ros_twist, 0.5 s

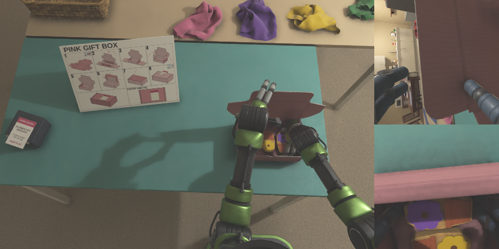R 567 -53 19, 0 0 -100, -100 0 0, 99, tips 0 -58 146, 12 58 147, -12 58 147. L 643 80 278, 81 -39 -44, -39 19 -90, 75, tips 0 47 146, 12 -46 147, -12 -46 147. Base. Camera 132 321 1309, 36 2 -93, 4 -100 0

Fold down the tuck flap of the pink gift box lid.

right_twist: {linear: {x: 0.000, y: 0.000, z: 0.000}, angular: {x: 0.00, y: 0.00, z: 0.00}}
right_gripper: {position: 0.100}
right_thumb: {thumb_x: 0.000, thumb_y: 0.000, thumb_z: 0.000}
right_index: {index_x: 0.000, index_y: 0.000, index_z: 0.000}
right_middle: {middle_x: 0.000, middle_y: 0.000, middle_z: 0.000}
left_twist: {linear: {x: -0.002, y: -0.003, z: -0.046}, angular: {x: -0.06, y: -0.12, z: -0.02}}
left_gripper: {position: 0.059}
left_thumb: {thumb_x: 0.000, thumb_y: -0.021, thumb_z: 0.000}
left_index: {index_x: 0.000, index_y: 0.016, index_z: 0.000}
left_middle: {middle_x: 0.000, middle_y: 0.015, middle_z: 0.000}
cmd_vel: {linear: {x: 0.000, y: 0.000}, angular: {z: 0.000}}
